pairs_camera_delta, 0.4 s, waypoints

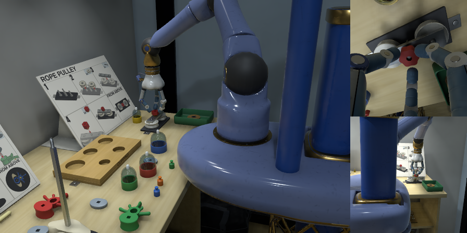R -84 -33 1250, 4 93 37, 96 -13 24, 29, tips 0 -22 146, 21 6 146, -17 17 147. Base. Camera 494, -3 -93 -36

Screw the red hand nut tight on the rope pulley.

position x=+1 y=-71 z=-34 rotation rx=-0.1 ry=+0.1 rz=+0.0 grip=+47 thumb thumb_x=+0 thumb_y=-27 thumb_z=+0 index index_x=+20 index_y=+18 index_z=+0 middle middle_x=-25 middle_y=+8 middle_z=+0
